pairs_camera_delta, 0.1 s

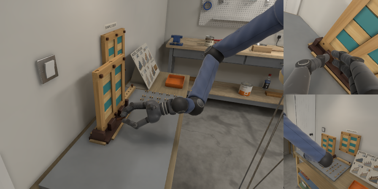R -78 111 911, -95 24 20, -13 -89 44, 5, tips 0 -15 177, 15 11 177, -15 15 178. Base. Camera 637, 4 -88 -46

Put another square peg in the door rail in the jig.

position x=-9 y=+22 z=-31 rotation rx=-2.5 ry=+1.9 rz=+10.2 grip=-3 thumb thumb_x=+0 thumb_y=+2 thumb_z=-1 index index_x=+0 index_y=+0 index_z=+0 middle middle_x=+0 middle_y=-3 middle_z=-1 | base forward=+0 left=+0 turn_left=+0.0
